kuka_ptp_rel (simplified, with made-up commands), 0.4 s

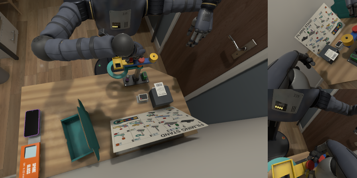R joints 101 24 -75 93 132 -89 -55, 404 -6 266, 1 -2 -100, -67 74 -2, 21, tips 15 27 125, 24 63 126, 6 63 126, -10 40 66, -21 39 59. L joints 120 79 -71 123 105 -94 29, 379 300 333, 0 0 -100, -94 34 0, 56, tips 15 -11 124, 24 -82 126, 6 -82 125, -10 -40 66, -21 -39 60. Torso joints 576. Base. Camera 750 -140 784, -33 20 -92, 24 96 12

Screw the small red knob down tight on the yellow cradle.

R: PTP_REL {A1 0.62, A2 2.24, A3 -0.48, A4 2.97, A5 -1.77, A6 4.32, A7 6.83}
R: GRIP(4.7)
R: SET_thumb({thumb_x 0.9, thumb_y 9.5, thumb_z -2.6})
R: SET_index({index_x -1.0, index_y -5.8, index_z -1.8})
R: SET_middle({middle_x 0.0, middle_y -0.6, middle_z -1.5})
R: SET_ring({ring_x 0.0, ring_y 0.0, ring_z -3.1})
R: SET_little({little_x 0.7, little_y -0.2, little_z -2.5})
L: PTP_REL {A1 0.07, A2 -0.07, A3 0.04, A4 0.08, A5 0.03, A6 -0.06, A7 0.14}
L: GRIP(56.4)
